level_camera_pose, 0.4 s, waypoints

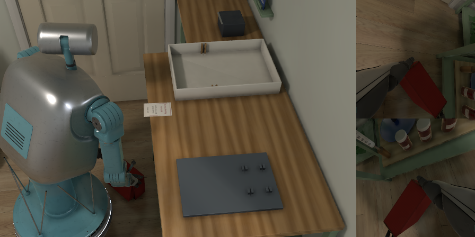R -249 1842 1327, -40 40 83, 54 83 -13, 27, tips 56 104 75, 27 142 99, 5 150 106. L -327 1840 1399, 86 37 -35, 15 -84 -52, 28, tips 55 -104 74, 27 -145 95, 4 -149 107. Base. Camera 2049, 1 73 68, 100 -1 0
R438960582460540583554583487027t500500500i500500500m500500500 L418960600586537465515416448028t500500500i500500500m500500500 B500500500

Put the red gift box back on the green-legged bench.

R439962580458538582553584488028i501503497m500502498 L417962600586536464515415449027t500500501i500500501m500501502
